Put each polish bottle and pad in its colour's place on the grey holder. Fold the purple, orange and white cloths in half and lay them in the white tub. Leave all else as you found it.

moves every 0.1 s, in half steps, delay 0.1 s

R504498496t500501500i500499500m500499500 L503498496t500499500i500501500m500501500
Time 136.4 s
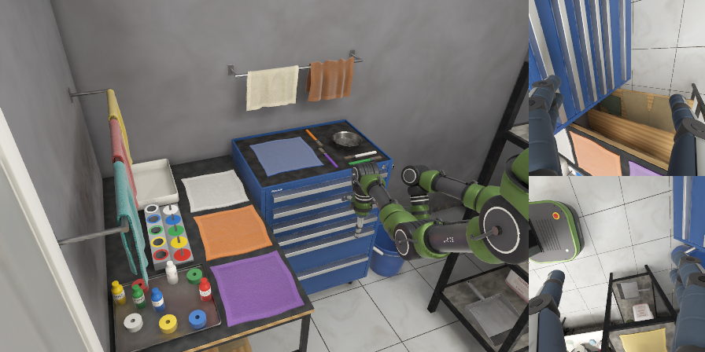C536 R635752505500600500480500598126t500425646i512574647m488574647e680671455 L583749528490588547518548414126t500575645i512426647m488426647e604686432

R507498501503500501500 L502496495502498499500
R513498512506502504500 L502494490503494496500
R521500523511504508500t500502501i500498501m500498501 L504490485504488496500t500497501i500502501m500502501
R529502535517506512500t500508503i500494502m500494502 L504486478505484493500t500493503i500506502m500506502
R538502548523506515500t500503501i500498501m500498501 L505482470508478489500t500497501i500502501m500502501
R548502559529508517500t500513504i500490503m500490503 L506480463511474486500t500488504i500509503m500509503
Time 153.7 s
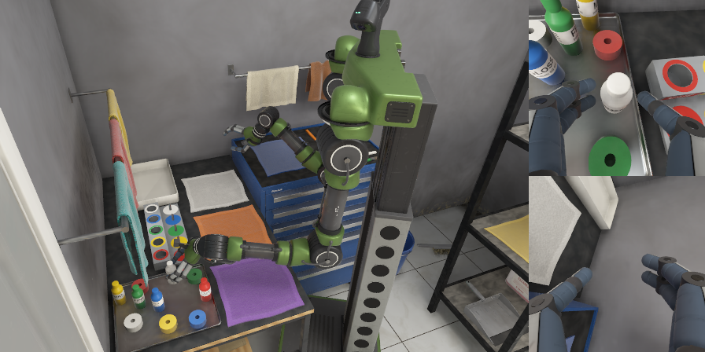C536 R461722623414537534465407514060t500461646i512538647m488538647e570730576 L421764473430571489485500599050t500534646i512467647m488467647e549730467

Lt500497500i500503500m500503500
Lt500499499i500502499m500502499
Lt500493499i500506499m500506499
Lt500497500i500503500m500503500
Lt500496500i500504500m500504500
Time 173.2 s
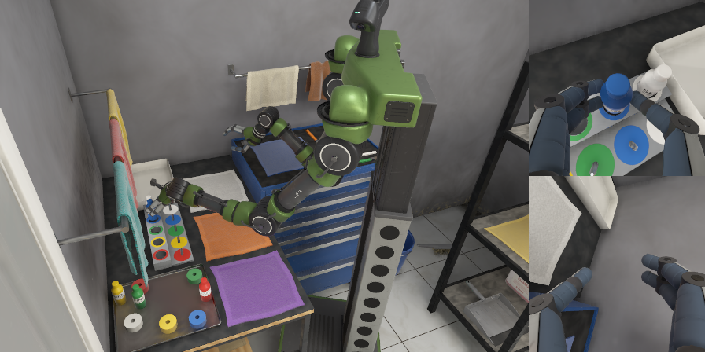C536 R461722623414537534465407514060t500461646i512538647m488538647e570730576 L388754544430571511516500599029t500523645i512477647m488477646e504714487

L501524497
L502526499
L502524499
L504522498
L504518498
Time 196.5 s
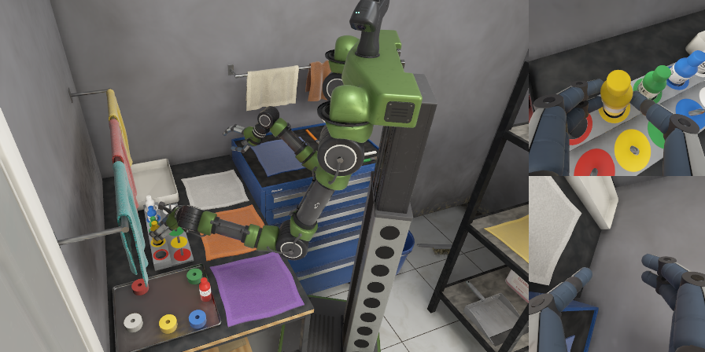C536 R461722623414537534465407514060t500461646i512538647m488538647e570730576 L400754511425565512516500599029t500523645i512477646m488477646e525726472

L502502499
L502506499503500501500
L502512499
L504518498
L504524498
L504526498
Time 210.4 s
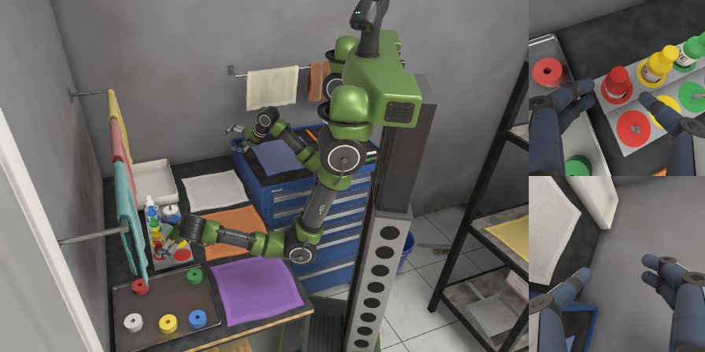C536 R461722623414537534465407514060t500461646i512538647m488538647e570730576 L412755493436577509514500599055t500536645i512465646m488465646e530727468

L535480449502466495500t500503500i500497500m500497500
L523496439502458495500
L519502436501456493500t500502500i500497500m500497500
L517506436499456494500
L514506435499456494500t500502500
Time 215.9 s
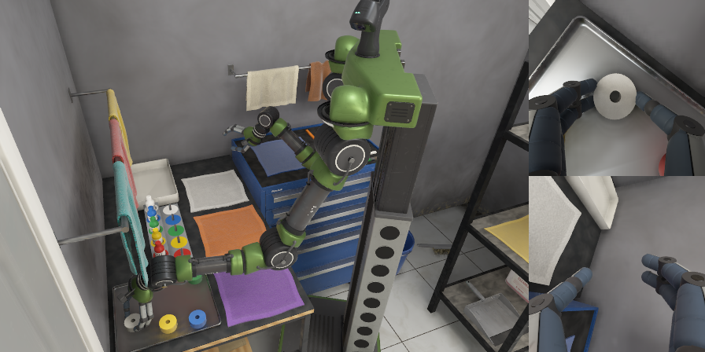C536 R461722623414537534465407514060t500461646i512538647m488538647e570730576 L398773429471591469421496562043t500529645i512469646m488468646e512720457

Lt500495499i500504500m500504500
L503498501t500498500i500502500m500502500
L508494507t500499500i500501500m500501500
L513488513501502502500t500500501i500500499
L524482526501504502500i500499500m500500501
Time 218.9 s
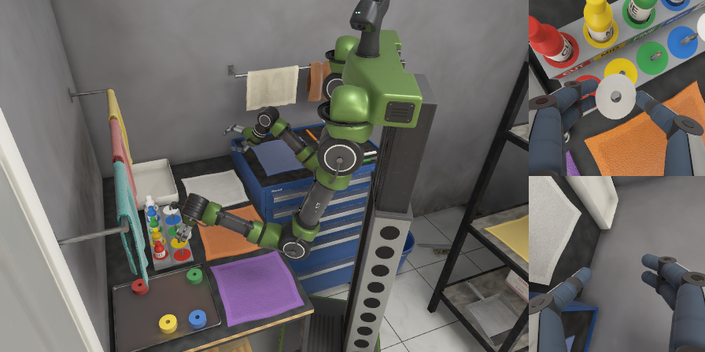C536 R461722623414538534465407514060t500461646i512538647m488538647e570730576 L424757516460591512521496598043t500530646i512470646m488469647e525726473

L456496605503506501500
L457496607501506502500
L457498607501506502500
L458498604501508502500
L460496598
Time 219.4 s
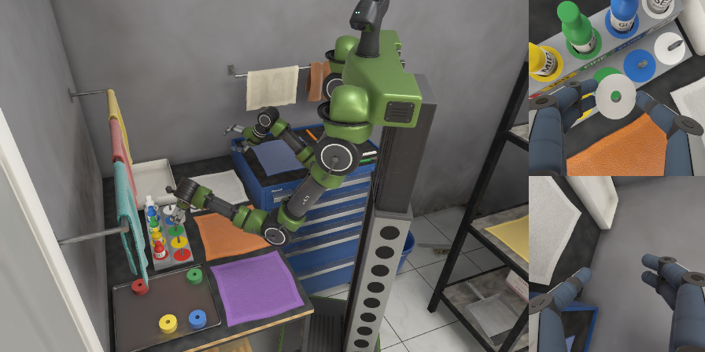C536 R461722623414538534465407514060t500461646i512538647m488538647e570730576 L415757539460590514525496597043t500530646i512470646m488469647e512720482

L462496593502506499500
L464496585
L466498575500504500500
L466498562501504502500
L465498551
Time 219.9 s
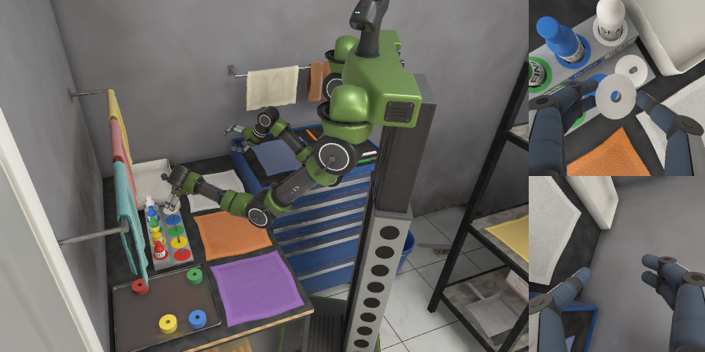C536 R461722623414538534465407514060t500461646i512538647m488538647e570730576 L406757558461591515528496596043t500530646i512470646m488469647e500710493

L468502539
L474508529
L483514520
L492514511
L497510504
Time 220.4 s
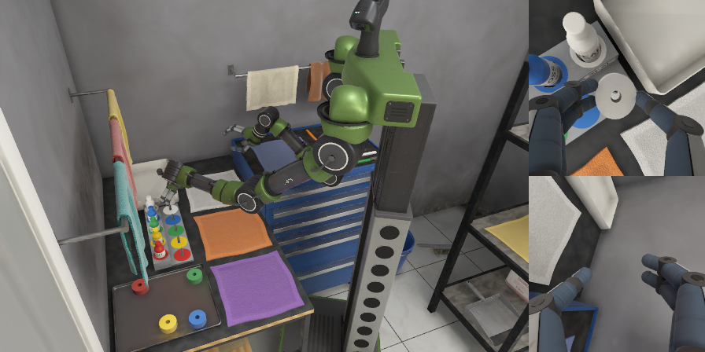C536 R461722623414538534465407514060t500461646i512538647m488538647e570730576 L399759567461590516530496595043t500530646i512470646m488469647e492701500

hold
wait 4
L503498496
hold
hold
L503498496
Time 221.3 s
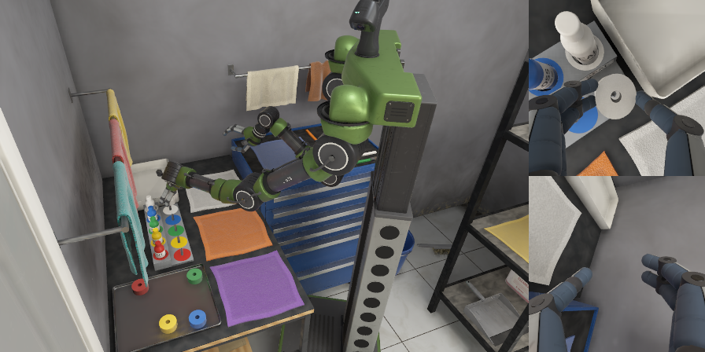C536 R461722623414538534465407514060t500461646i512538647m488538647e570730576 L399760568460590516530496595043t500530646i512470646m488469647e491700500

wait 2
L503502496
L503508496499498498500
L503516496
L501522497
L502528499
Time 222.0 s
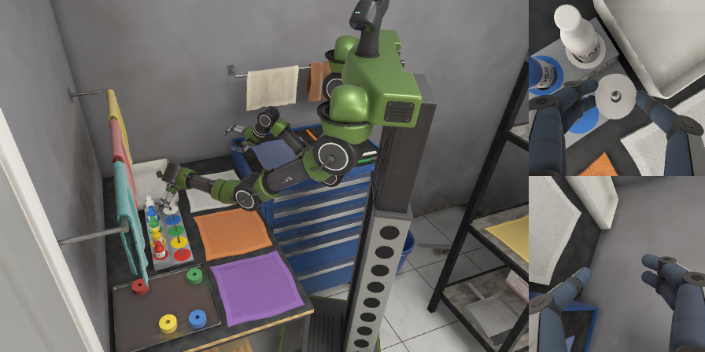C536 R461722623414537534465407514060t500461646i512538647m488538647e570730576 L399762567461591516529496596043t500530646i512470646m488469647e491699500

L503530496
L504528498
L504526498
L502522499
L502518499
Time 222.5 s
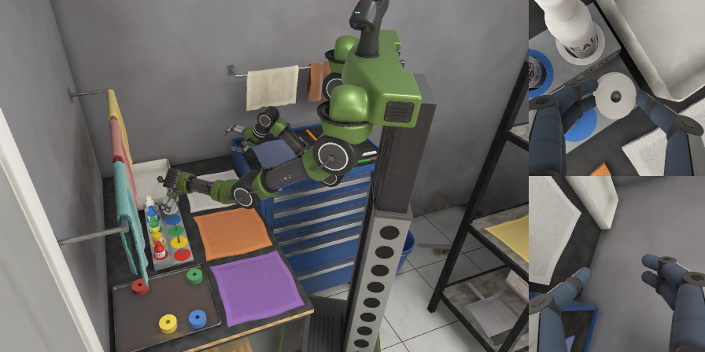C536 R461722623414537534465407514060t500461646i512538647m488538647e570730576 L399768567461591516529496596043t500530646i512470646m488469647e490697501

hold
hold
L503498496
hold
hold
hold
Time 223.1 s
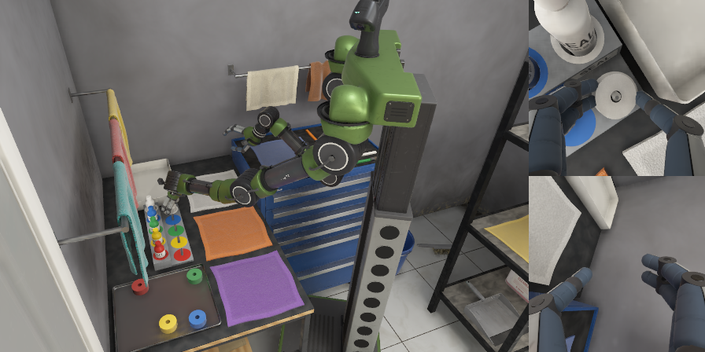C536 R461722623414537534465407514060t500461646i512538647m488538647e570730576 L399771567461591516529496596043t500530646i512470646m488469647e489696502

Lt500499500i500501500
Lt500499500i500501500m500501500
Lt500502500i500498500m500498500
Lt500503500i500497500m500497500
Lt500505500i500495500m500495500
Lt500508500i500494500m500493500
Lt500506500i500496500m500493500
Lm500493500
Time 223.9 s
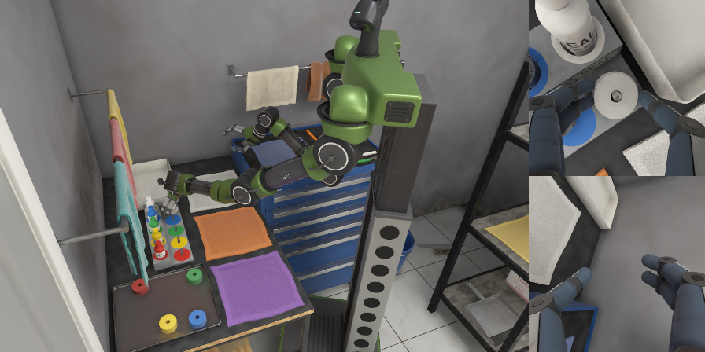C536 R461722623414537534465407514060t500461646i512538647m488538647e570730576 L399771567461591516529496596054t500536646i512465646m488464647e489696502

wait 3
Lm500499500
hold
Lm500500499
Lm500501500
hold
L502496499m500503500
L504488498m500503500
L504476498m500503500
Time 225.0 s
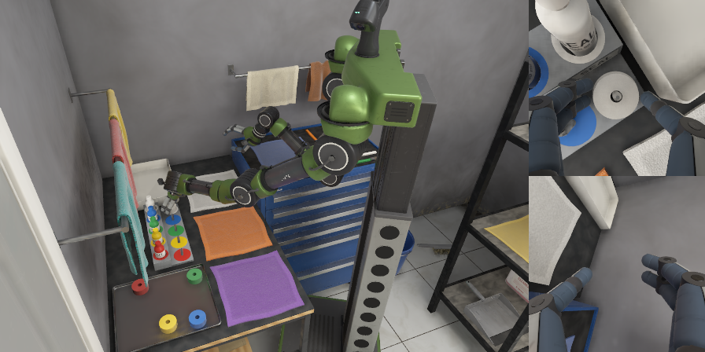C536 R461722623414537534465407514060t500461646i512538647m488538647e570730576 L399771567461591516529496596059t500538646i512464646m488461646e489696502

L505460497
L508448494i500499500m500500501
L520442481498498501500
L534442465498494501500t500502499i500498500m500499500
L554454443496490500500t500502500
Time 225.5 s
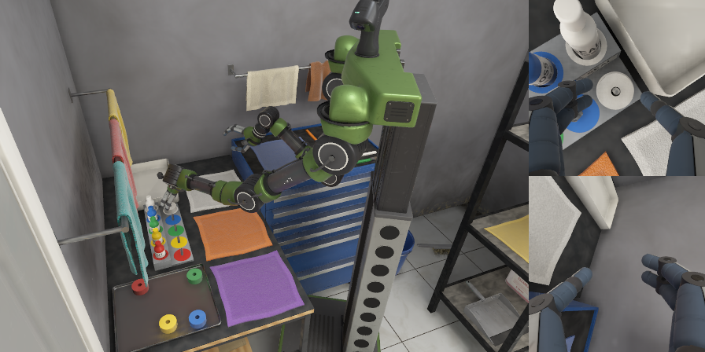C536 R461722624414538534465407514060t500461646i512538647m488538647e570730576 L400762566461591515529496596058t500538646i512463646m488462647e492700500

L566464426496486500500m500499500
L571474415495480498500t500501500i500499500m500499500
L567482406495474498500
L557488400496466497500
L548494395499460498500
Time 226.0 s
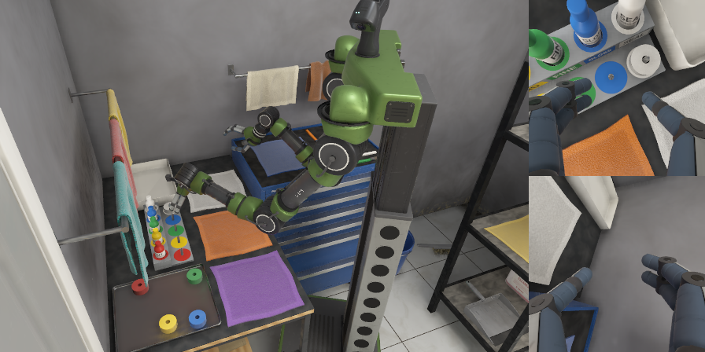C536 R461722623414537533465407514060t500461646i512538647m488538647e570730576 L413755550460591507516499599062t500540646i512462646m488461647e508715490

L542496392501456497500
L542498392501456497500
L541498390499456498500
L542498392499456498500
L540498393499456498500
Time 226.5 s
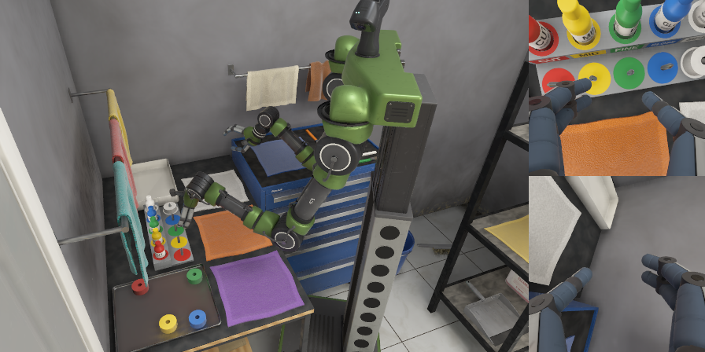C536 R461722623414537533465407514060t500461646i512538647m488538647e570730576 L422754527461592495485499599062t500540645i512462646m488461647e522724480

L540498393499456498500
L540498393499456498500
L542498392499456498500
L540498393499456498500
L538498393499456498500
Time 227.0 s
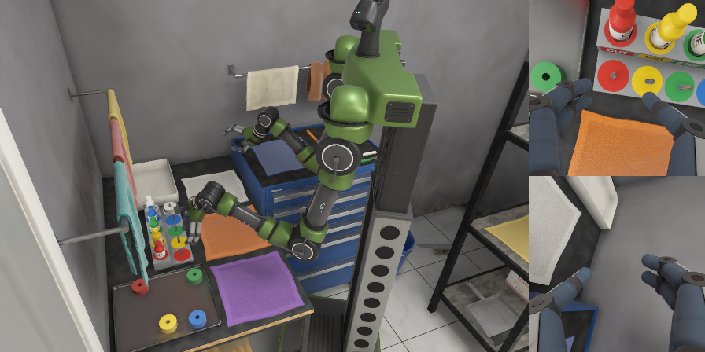C536 R461722623414537534465407514060t500461646i512538647m488538647e570730576 L430754504466592484455499589062t500540645i512462646m488461647e535728473

L534500398499456498500
L528502401501456497500
L526504404501456497500
L524506405499456498500
L525506407500456500500
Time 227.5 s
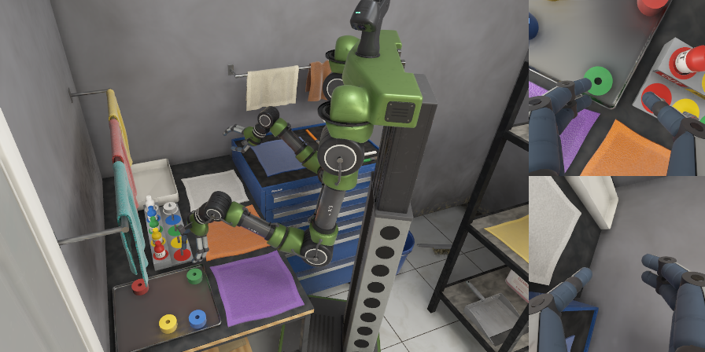C536 R461722623414537534465407514060t500461646i512538647m488538647e570730576 L437755483474593475429499570062t500540645i512462646m488461647e544729469

L525506407500456500500
L525506407502456499500
L524504405500456500500
L524504405499456498500
L524504405499456498500
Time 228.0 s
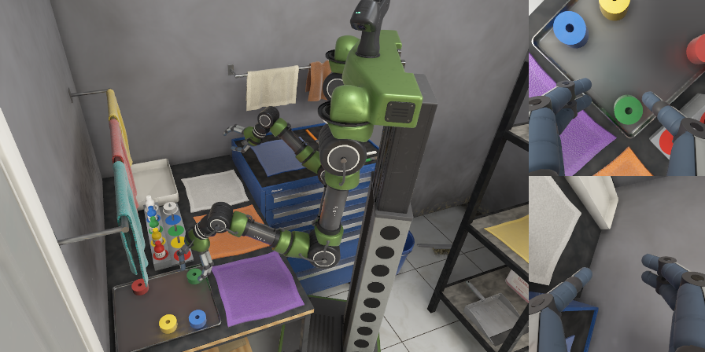C536 R461722623414537534465407514060t500461646i512538647m488538647e570730576 L442756463484594469410499544062t500540645i512462646m488461647e548730467

L525506407501456497500
L525506407502456499500
L524508410500458500500
L519512414500460500500
L514524430500468500500
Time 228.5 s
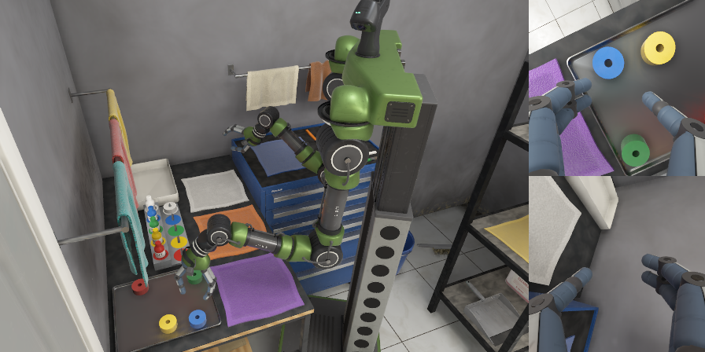C536 R461722623414537534465407514060t500461646i512538647m488538647e570730576 L446758443495594467401500514062t500540645i512462646m488461647e549730467

L509536446500476500500
L506540463497486499500
L503536474497490499500
L502522486
hold
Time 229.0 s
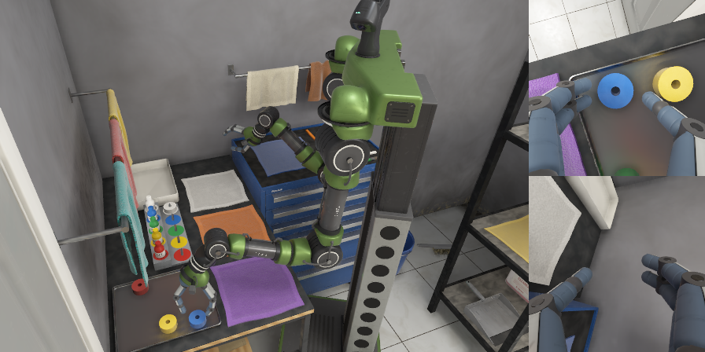C536 R461722623414537534465407514060t500461646i512538647m488538647e570730576 L448765433501594466400500499062t500540645i512462646m488461647e549730466

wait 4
L501500502
hold
hold
hold
L501506502
L503514501
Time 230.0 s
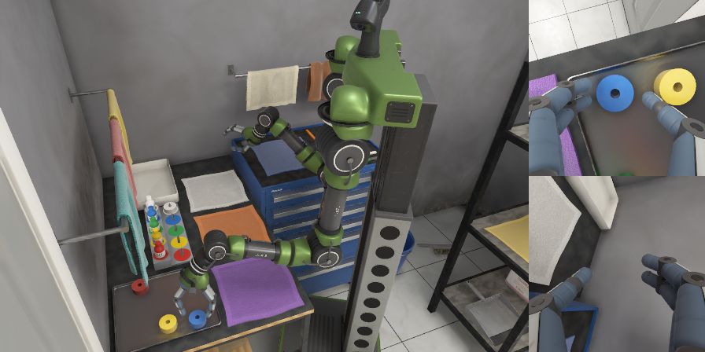C536 R461722623414537534465407514060t500461646i512538647m488538647e570730576 L448766433501594466400500498062t500540645i512462646m488461647e548730466

L504524503
L504528503
L501526502
L501524502
L503518501
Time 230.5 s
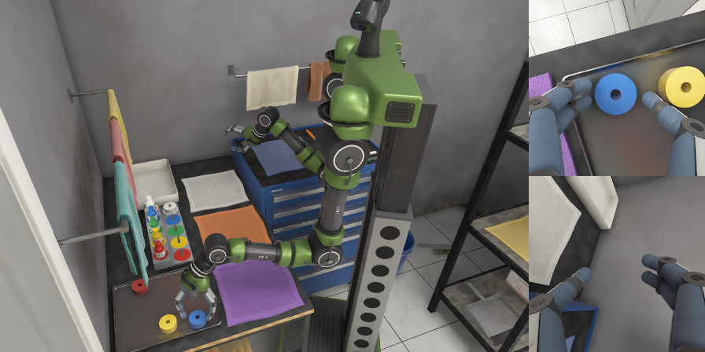C536 R461722623414537534465407514060t500461646i512538647m488538647e570730576 L448770433501594466400500498062t500540645i512462646m488461647e549730467

L503514501
L503508501
hold
hold
Lt500495500i500505500m500505500
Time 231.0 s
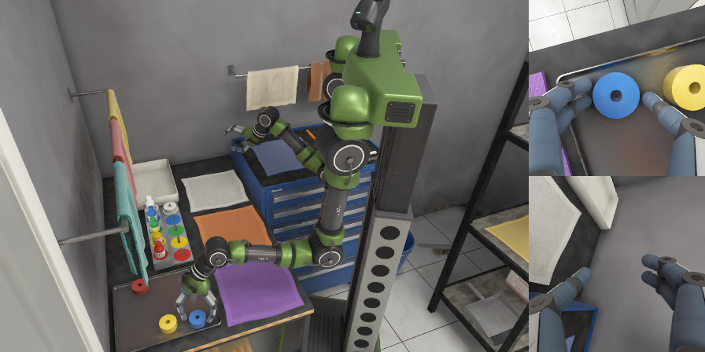C536 R461722623414537534465407514060t500461646i512538647m488538647e570730576 L448773433501594466400500498062t500540645i512462646m488461647e550730467

hold
L502500499501500502500t500495500
Lt500495500i500505500m500505500
Lt500496500m500505500
Lm500505500
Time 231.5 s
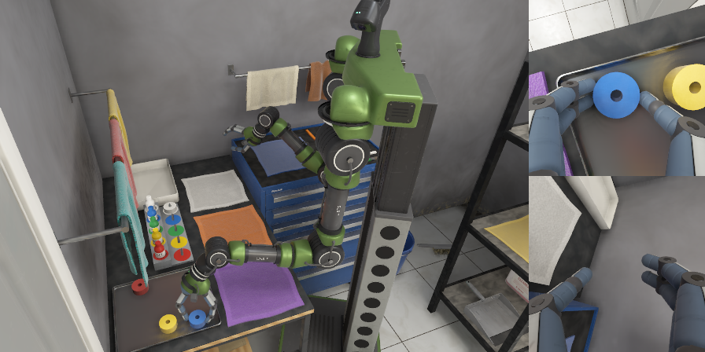C536 R461722623414537534465407514060t500461646i512538647m488538647e570730576 L448773433501594466400500499051t500534646i512467646m488465647e550730467

Li500501500m500502500
Lt500494498i500505499m500504499
Lt500490498i500508499m500506499
Lt500490498i500509499m500506499
Lt500490498i500511498m500507499
Lt500490498i500511498m500508499
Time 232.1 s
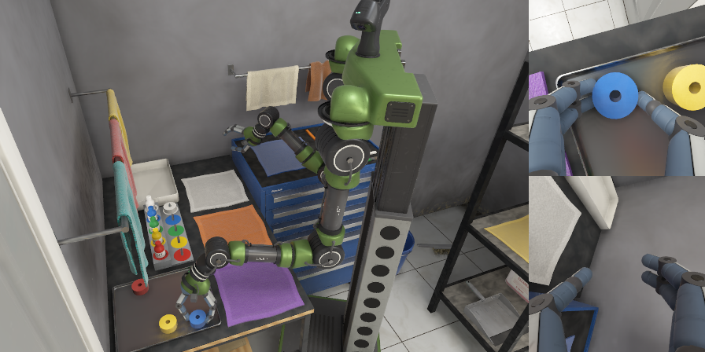C536 R461722623414537534465407514060t500461646i512538647m488538647e570730576 L448773433500594466400500499044t500530645i512469646m488469646e550730467

Lt500491498m500507499
Lt500493499i500507499m500505500
Lt500495500i500505500m500503500
Lt500497500i500504500m500501500
L500498500t500499500i500503500m500499500
L500490500t500501500i500502499
L502480499
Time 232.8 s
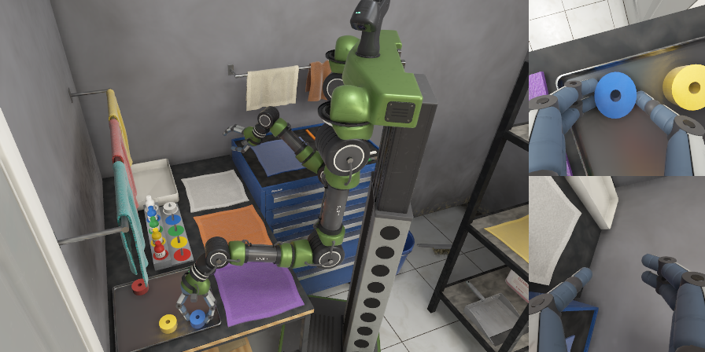C536 R461722623414537534465407514060t500461646i512538647m488538647e570730576 L448773433500594466400500499043t500529645i512470647m488469646e550730467

L503462501500502500500
L502450504500504500500i500501500
L498444514500512500500
L495448530500520500500
L491462549500530500500
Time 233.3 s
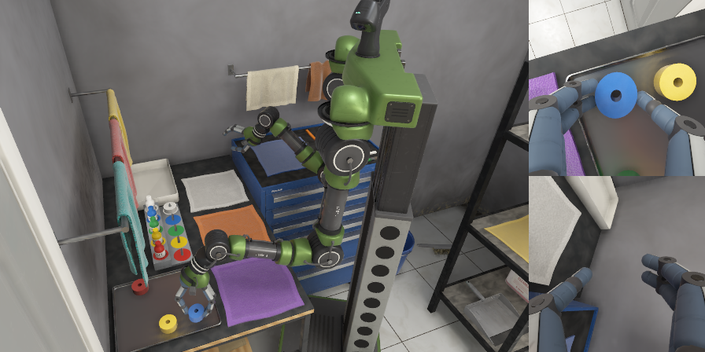C536 R461722623414537534465407514060t500461646i512538647m488538647e570730576 L447765434499594466400500502044t500531645i512470646m488469646e549730467

L487474563500538500500i500502500
L486484570500542500500
L485488572500544500500
L487488572502544499500i500501500
L487488572502544499500
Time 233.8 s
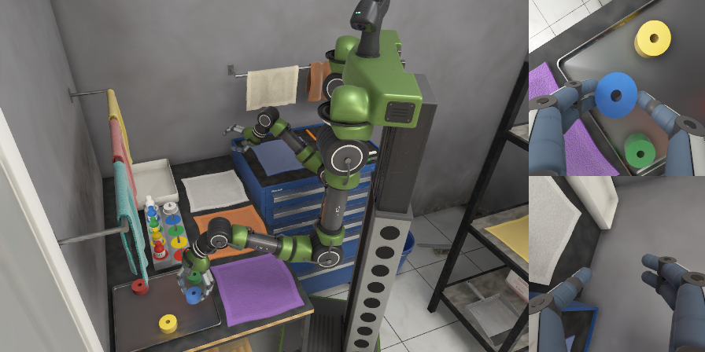C536 R461722623414537534465407514060t500461646i512538647m488538647e570730576 L444760448490594467405500530044t500531645i512470647m488469646e550730467

L487488572503544501500
L485490572501544502500
L484492571501544502500
L484494571500542500500
L483498569502542499500
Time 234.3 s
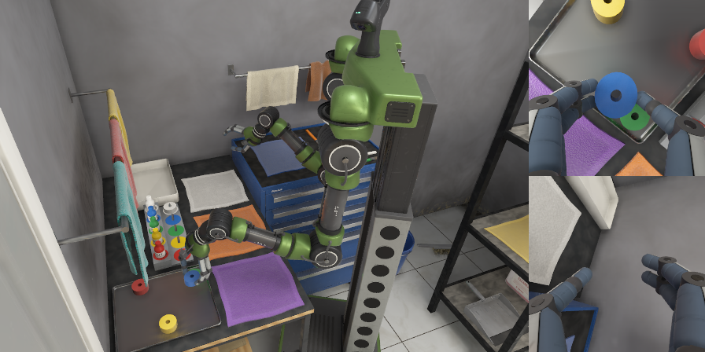C536 R461722623414537534465407514060t500461646i512538647m488538647e570730576 L441758463480594472419500559045t500531645i512470647m488469646e549730467

L483498569502544499500
L483500569502544499500
L483498569502544499500
L483498569503544501500
L483498569503544501500
